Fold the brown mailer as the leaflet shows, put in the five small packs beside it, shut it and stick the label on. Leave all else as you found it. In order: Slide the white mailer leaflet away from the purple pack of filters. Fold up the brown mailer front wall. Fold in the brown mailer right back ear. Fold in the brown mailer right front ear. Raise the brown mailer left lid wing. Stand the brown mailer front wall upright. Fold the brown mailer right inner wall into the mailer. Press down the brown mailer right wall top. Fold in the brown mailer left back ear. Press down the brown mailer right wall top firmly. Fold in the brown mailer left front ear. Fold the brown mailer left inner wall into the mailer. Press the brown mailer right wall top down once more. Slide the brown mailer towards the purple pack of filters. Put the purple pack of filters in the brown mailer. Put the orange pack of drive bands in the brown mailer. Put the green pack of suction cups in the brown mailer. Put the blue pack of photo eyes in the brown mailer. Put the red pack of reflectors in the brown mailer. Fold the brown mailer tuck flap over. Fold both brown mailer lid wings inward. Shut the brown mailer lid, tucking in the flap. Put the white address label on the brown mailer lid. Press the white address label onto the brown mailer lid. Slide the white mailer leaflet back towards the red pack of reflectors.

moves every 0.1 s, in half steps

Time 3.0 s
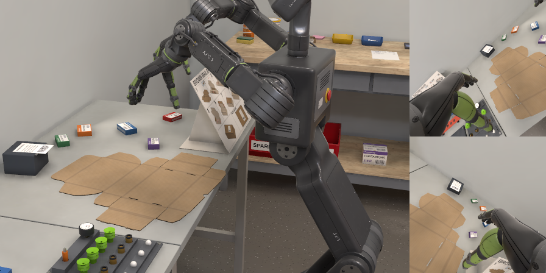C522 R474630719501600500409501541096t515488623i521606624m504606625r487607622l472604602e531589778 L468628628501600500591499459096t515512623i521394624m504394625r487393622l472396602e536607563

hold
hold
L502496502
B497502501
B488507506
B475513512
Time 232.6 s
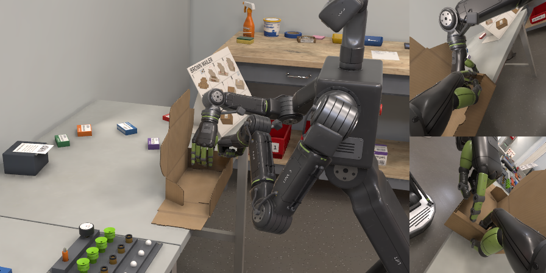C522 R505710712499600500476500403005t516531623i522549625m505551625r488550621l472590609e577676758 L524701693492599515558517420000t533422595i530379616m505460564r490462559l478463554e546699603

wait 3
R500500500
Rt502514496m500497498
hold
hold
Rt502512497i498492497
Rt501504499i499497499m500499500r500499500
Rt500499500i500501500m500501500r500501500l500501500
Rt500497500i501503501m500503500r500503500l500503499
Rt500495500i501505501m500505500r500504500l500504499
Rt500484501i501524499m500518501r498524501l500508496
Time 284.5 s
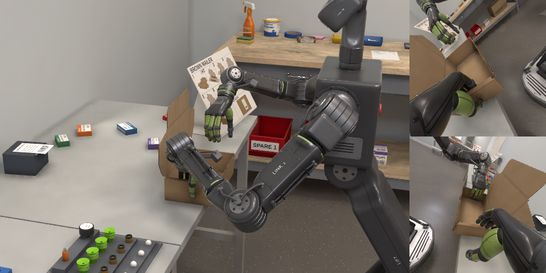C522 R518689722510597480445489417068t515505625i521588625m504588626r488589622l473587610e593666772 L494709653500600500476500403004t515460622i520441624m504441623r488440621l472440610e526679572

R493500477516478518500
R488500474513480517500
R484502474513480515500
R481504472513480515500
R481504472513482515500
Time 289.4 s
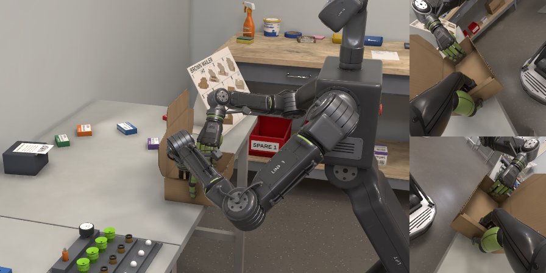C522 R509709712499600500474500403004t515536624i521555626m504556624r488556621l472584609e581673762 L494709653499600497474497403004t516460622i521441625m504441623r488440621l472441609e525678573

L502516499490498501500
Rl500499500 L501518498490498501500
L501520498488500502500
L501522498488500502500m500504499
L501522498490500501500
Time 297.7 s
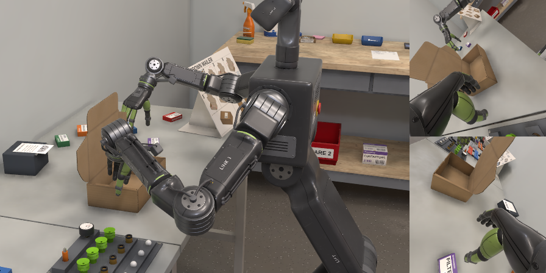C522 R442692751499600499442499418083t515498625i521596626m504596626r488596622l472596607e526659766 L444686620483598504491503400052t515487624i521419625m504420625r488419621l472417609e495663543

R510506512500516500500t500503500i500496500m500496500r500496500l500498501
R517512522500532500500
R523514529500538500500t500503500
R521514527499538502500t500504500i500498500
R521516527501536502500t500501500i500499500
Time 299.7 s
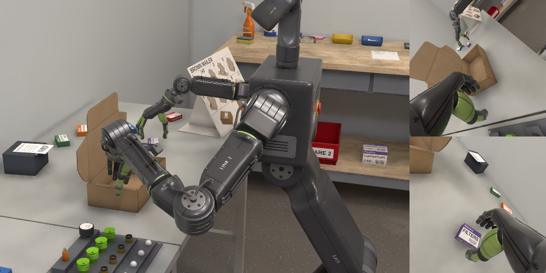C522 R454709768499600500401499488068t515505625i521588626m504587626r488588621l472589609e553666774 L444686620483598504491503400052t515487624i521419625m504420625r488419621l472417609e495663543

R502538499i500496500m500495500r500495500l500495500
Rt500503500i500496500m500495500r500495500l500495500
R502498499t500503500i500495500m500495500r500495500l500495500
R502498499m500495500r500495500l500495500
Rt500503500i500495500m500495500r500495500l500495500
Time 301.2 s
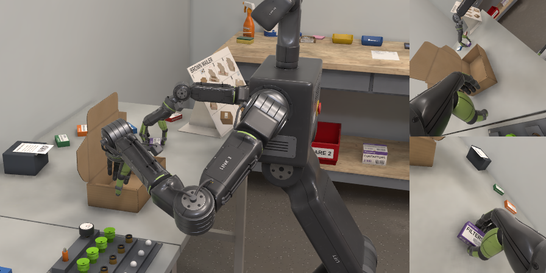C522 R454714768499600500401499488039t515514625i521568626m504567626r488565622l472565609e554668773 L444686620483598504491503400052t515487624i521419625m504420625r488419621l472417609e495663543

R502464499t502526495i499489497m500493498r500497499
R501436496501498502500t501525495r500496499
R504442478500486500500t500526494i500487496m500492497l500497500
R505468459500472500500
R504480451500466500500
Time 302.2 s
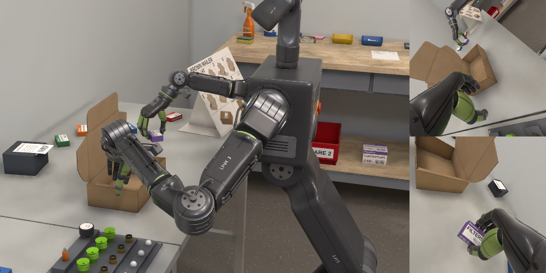C522 R455700750498600499414498448037t516516625i521568625m504567626r487565622l472562609e549665773 L444686620483598504491503400052t515487624i521419625m504420625r488419621l472417609e495663543

R504482449500466500500
R504482449499468498500
R504482451499468498500
R504482451500466500500t499525495i499487497
R504482449500466500500
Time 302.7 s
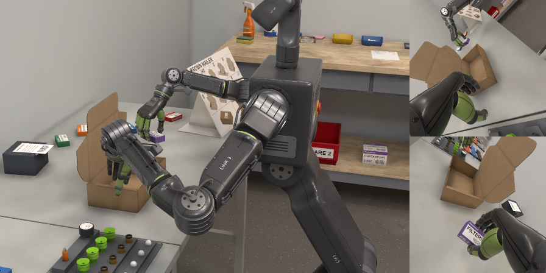C522 R456695736499600499435498424037t516516625i521568625m504567626r487565622l472562609e541665771 L444686620483598504491503400052t515487624i521419625m504420625r488419621l472417609e495663543

R504482449500468500500
R504482451500468500500
R503484447500468500500
R494488431500472500500
R485494413499476498500
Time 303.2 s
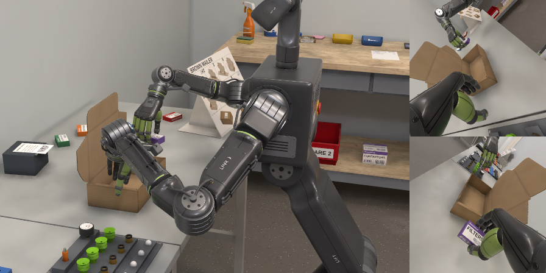C522 R455692721499600499460499408037t516516625i521568626m504567626r487565622l472562609e531665765 L444686620483598504491503400052t515487624i521419625m504420625r488419621l472417609e495663543

R480498404498476499500t498525495r501495498
R480498404498478501500
R483500413501488502500
R482502420
R481504422
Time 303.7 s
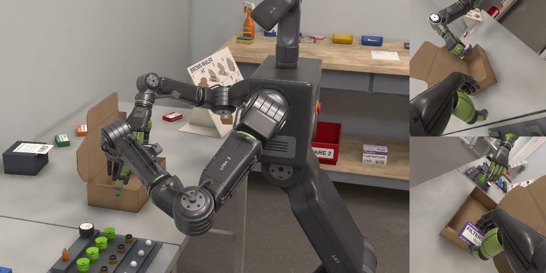C522 R450692696499600499474499403037t515515625i521567626m504567626r488565622l472562609e517667753 L444686619483598504491503400052t515487624i521419625m504420625r488419621l472417609e495663543

R482508426m501492498r500496499
R486534446
R492562467
R498578486
R501574498
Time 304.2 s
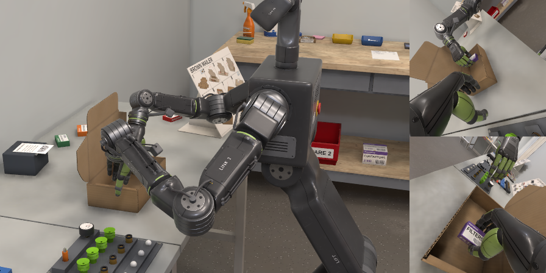C522 R446704683499600499474499403037t514515625i521567626m505567626r487565622l472562609e514672743 L444686619483598504491503400052t515487624i521419625m504420625r488419621l472417609e495663543

R503558503
R502534501
R504514501
hold
R502500501
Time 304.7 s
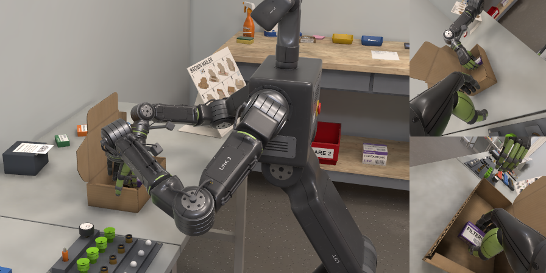C522 R446713683499600498474498403037t514515625i521567626m505566626r487565622l472562609e516675742 L444686619483598504491503400052t515487624i521419625m504420625r488419621l472417609e495663543

Rt501526495
Rt500519496i500491497m500494498r501496499
Rt500507499i500497499m500498499r500499500
Rt500499500i500501500m500501500r500501500l500501500
Rt500497500i500503500m500503500r500503500l500504500
Rt500495500i500505500m500505500r500505500l500506500
Rt500486499i500520499m500518499r500516500l499522501
Rt501481499i500521500m500522500r500522500l499527499
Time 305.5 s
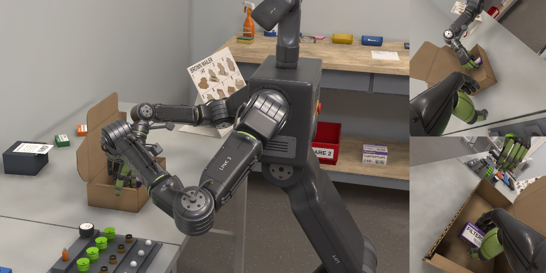C522 R446713683499600499474498403059t514506624i521581626m504579626r487577622l471577611e516675742 L444686619483598504491503400052t515487624i521419625m504420625r488419621l472417609e495663543

Rt501482499i500515500l500518499
Rt501493500m500507500r500510499l502507499
Rt500506501l502502499
Rt500510501l501503499
Rt500504501
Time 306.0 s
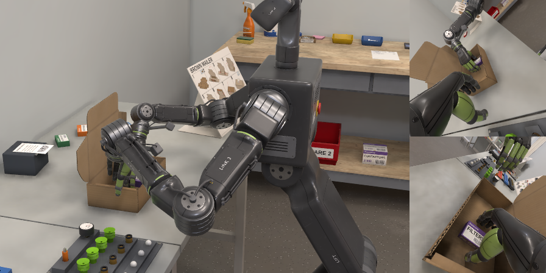C522 R446713683499600498474498403076t515500625i521591626m504590626r487591621l473590609e516676742 L444686619483598504491503400052t515487624i521419625m504420625r488419621l472417609e495663543

Rt500510501i500494500m500497499
Rt500518501i500490500m500495499
Rt501522500i500489500m500494499
Rt501517499i500494500m500497500
Rt500490499i500509500m500505501
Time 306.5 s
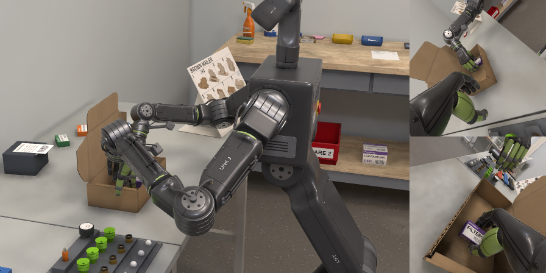C522 R446713683499600499474499403049t516518625i521580626m504585625r487591621l472593608e516675742 L444686619483598504491503400052t515487624i521419625m504420625r488419621l472417609e495663543

Rt499483499
R502496501t499480498
R502474501t499487498
R502446501t500498499
R503434503t500504501e485470513
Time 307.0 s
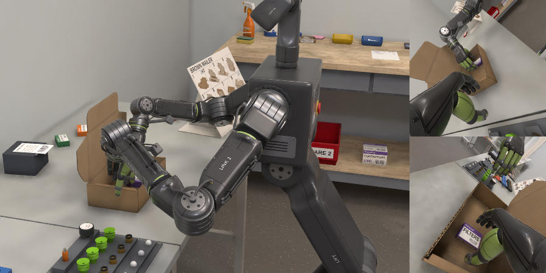C522 R446706683499600498474498403077t515498624i521590626m504591626r487591621l472593608e515674743 L444686619483598504491503400052t515487624i521419625m504420625r488419621l472417609e495663543

R504436505
R504440507t500504501
R506444513
R514460540
R521478571
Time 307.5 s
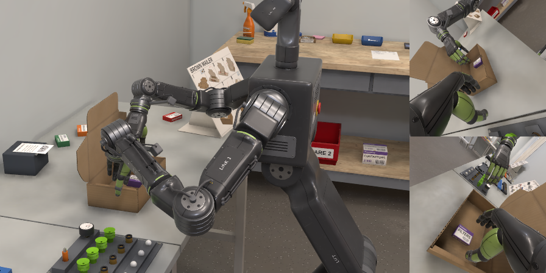C522 R448693689499600499474498403072t515503625i521590626m504591626r487591621l472593608e513667748 L444686619483598504491503400052t515487624i521419625m504420625r488419621l472417609e495663543

R526488588
R527490590
R527494590499504498500
R524498595501510498500
R524500595502514499500
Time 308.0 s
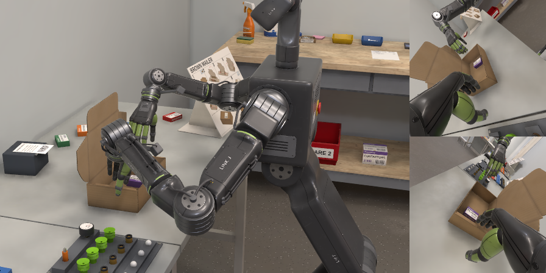C522 R454692714499600499469499405072t515503625i521590626m504591626r487591621l472593608e525666761 L444686620483598504491503400052t515487624i521419625m504420625r488419621l472417609e495663543

R520498596500516500500
R498500590500518500500
R470500582500522500500
R458502577500526500500
R458502577502526499500
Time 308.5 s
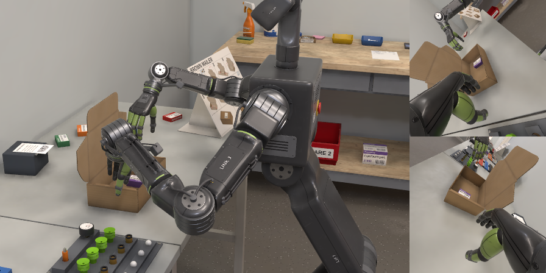C522 R449692738499600498451498413072t515503625i521590626m504591626r487591621l472593608e530663766 L444686620483598504491503400052t515487624i521419625m504420625r488419621l472417609e495663543

R459502579502526499500
R461500574501524502500
R480500544501514502500
R496498514
hold
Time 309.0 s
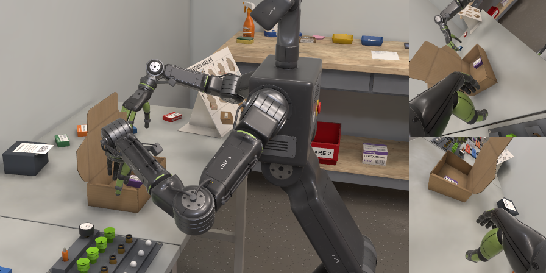C522 R442693750499600498439498420072t515503625i521590626m504591626r487591621l472593608e527660766 L444686620483598504491503400052t515487624i521419625m504420625r488419621l472417609e495663543

hold
hold
hold
R503498503500502500500 B500500501
R507498504 B500500503
R511498507500502500500 B500499506
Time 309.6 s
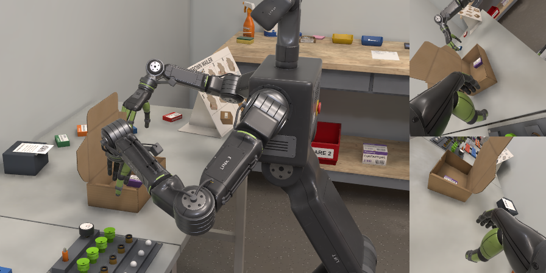C522 R442693750499600499439498421072t515503625i521590626m504591626r487591621l472593608e527660766 L444686619483598504492503400052t515487624i521419625m504420625r488419621l472417609e496663543

R514498511500504500500 B501499508
R519498515500504500500 B501498510
R521498517500504500500 B501498513
R522498521500506500500 B500498515
R526498522500508500500 B500498516
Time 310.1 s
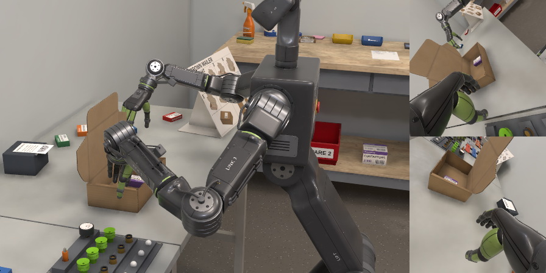C522 R442693750499600499439499421072t515503625i521590626m504591626r487591621l472593608e527660769 L445686616483598503495503400052t515487624i521419625m504420625r488419621l472417609e500663541

R529498524500508500500 B501498518
R531498526500508500500 B501497519
R531498528500508500500 B501497520
R535498530500508500500e537492523 B501497522
R536498530500508500500 B502497523
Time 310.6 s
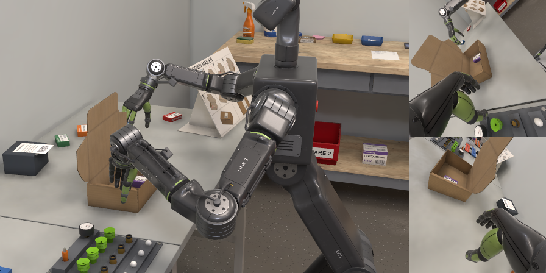C522 R442693750499600499439499421072t515503625i521590626m504591626r487591621l472593608e528660773 L448686608483598502503503400052t515487624i521419625m504420625r488419621l472417609e508663539

R536498530500508500500 B501497523
R535496533500510500500 B501497523
R537498531500510500500 B501497524
R538498532500510500500 B502497524
R535498531500510500500 B501497523
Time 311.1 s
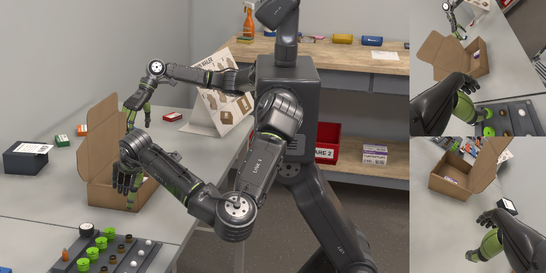C522 R442693750499600499439499421072t515503625i521590626m504591626r487591621l472593608e528658778 L453686600482598501512503401052t515487624i521419625m504420625r488419621l472417609e518663536

R534498529500508500500 B501497523
R534498528500508500500 B501497522
R533498529500508500500 B501497521
R531498525500508500500 B501497519
R528498524500506500500 B501497518
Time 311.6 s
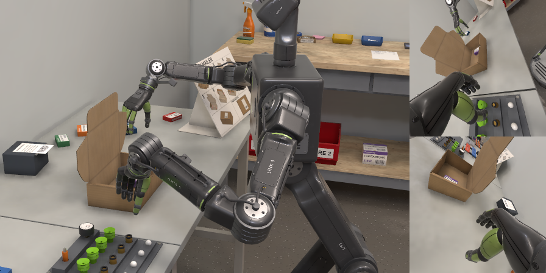C522 R442693750499600499439498421072t515503625i521590626m504591626r487591621l472593608e529653783 L456686594483598499519503402052t515487624i521419625m504420625r488419621l472417609e527663535

R526498520500506500500 B501498516
R522498518500506500500 B501498515
R520498515500506500500 B501498513
R516498513 B501499510
R514498511500502500500 B500499508
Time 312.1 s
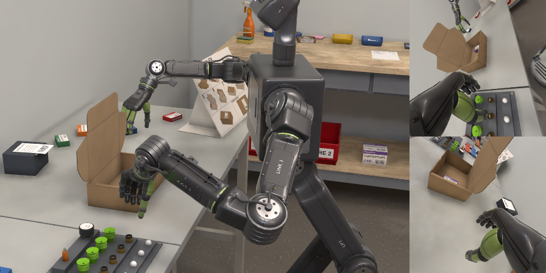C522 R442693750499600499439498421072t515503625i521590626m504591626r487591621l472593608e528648786 L460686589483598498525503403052t515487624i521419625m504420625r488419621l472417609e533663534

R512496507500502500500 B500499506
R508496504 B500499504
R504498502
hold
hold
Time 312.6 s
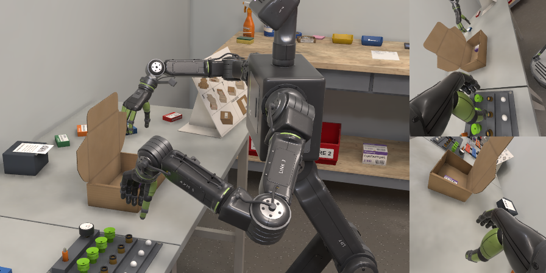C522 R442693750499600499439498421072t515503625i521590626m504591626r487591621l472593608e528646786 L460686588483598498526503404052t515487624i521419625m504420625r488419621l472417609e535663534

hold
hold
Re498522494
Re499548486
Re493564478
Re492566473
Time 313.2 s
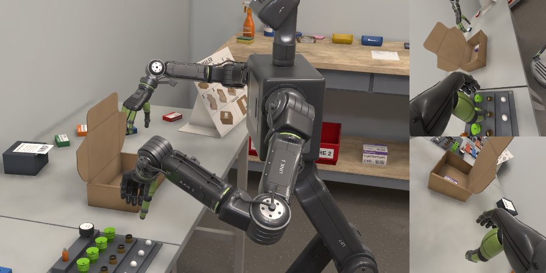C522 R442693750498600499439498421072t515503625i521590626m504591626r487591621l472593608e528655784 L461686588483598498526503404052t515487624i521419625m504420625r488419621l472417609e535663534

Re488566467
Re484566463
Re481564457
R502498500e477562452
R502498500e473558448
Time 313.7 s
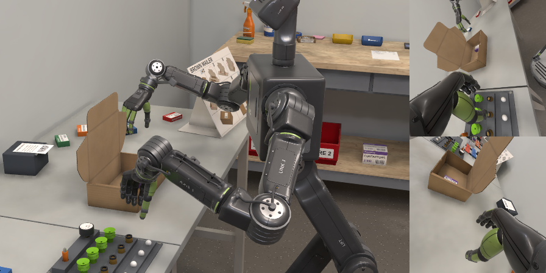C522 R442693750498600499439498421072t515503625i521590626m504591626r487591621l472593608e524672773 L460686588483598498526503404052t515487624i521419625m504420625r488419621l472417609e535663534

Re470552446
Re469542450
hold
hold
R504496500
